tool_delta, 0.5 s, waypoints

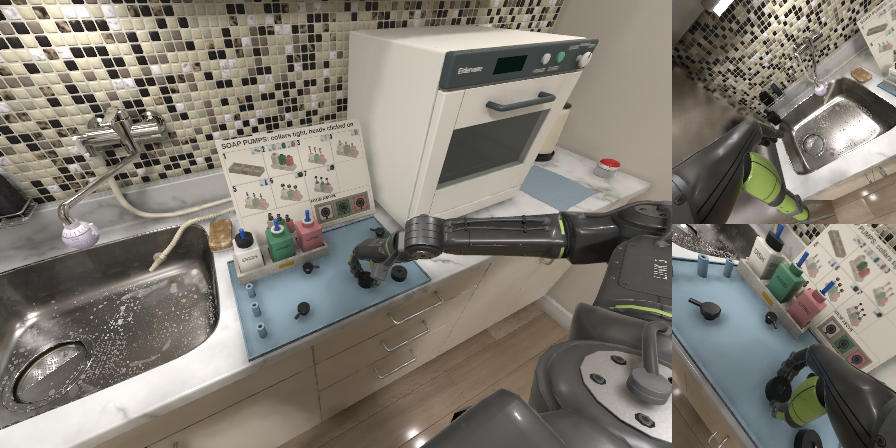R 75 530 409, 1 100 -1, -71 1 71, 34, tips 15 23 124, 23 71 125, 6 71 125, -10 41 65, -21 39 58. L -532 138 20, 0 100 0, 47 0 -88, 96, tips 15 12 123, 21 -106 124, 4 -106 125, -13 -107 122, -28 -104 102. Base. Head -28 41. Camera 1406, 0 66 75, 100 0 0

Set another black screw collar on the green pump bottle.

R503507490500500494484t501515496i499492498m500491497r500500495l500501496 L500499500500500500500 B500500500
